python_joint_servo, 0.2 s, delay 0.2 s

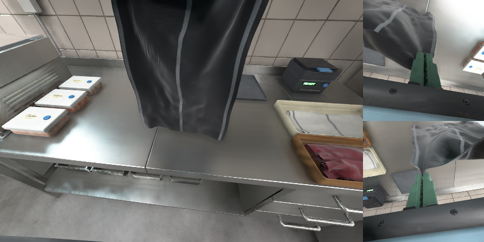R joints 169 12 -89 59 118 -115 55, 478 -86 458, 23 -1 -97, 2 100 0, 2. L joints 165 21 -89 72 -63 110 -125, 487 118 415, 22 -1 -98, 3 100 0, 2. Torso joints 379. Base. Head 3 46. Camera 205 4 403, 70 3 -72, 5 -100 0
right.servo_j([2.941, 0.205, -1.553, 1.033, 2.058, -2.001, 0.959])
right.gripper.move(0.002)
left.servo_j([2.876, 0.360, -1.555, 1.258, -1.099, 1.923, -2.183])
left.gripper.move(0.002)
torso.move(0.379)
base.move(0.000, 0.000, 0.000)
head.move(0.050, 0.798)

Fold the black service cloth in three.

right.gripper.move(0.000)
left.gripper.move(0.000)
